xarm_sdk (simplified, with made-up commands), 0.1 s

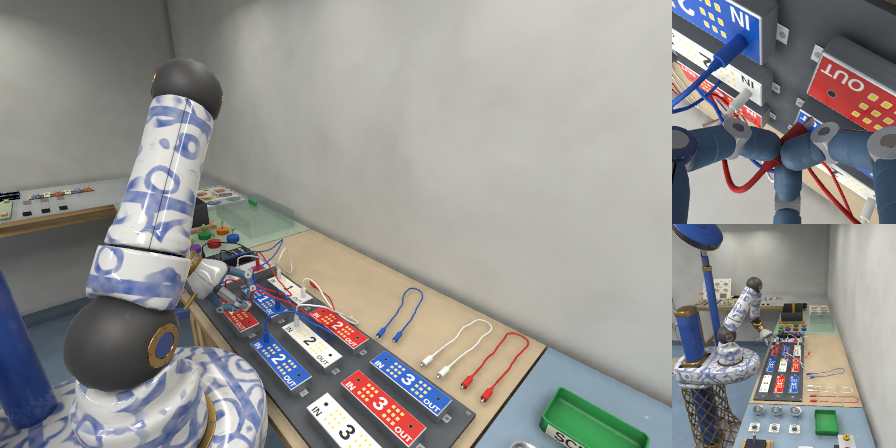R 309 209 84, 60 -39 -70, 31 92 -24, 5, tips 0 -11 133, 6 3 127, -10 9 133. Base. Camera 42 -385 538, 62 69 -37, 75 -66 1
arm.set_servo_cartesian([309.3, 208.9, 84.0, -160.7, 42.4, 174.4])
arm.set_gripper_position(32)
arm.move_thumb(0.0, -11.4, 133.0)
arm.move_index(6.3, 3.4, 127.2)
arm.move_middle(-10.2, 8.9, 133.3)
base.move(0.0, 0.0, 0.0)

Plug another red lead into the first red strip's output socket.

arm.set_servo_cartesian([308.3, 208.6, 68.6, -161.0, 41.9, 173.8])
arm.set_gripper_position(0)
arm.move_thumb(0.0, -5.7, 129.0)
arm.move_index(6.3, 3.5, 127.8)
arm.move_middle(-4.6, 2.4, 128.4)
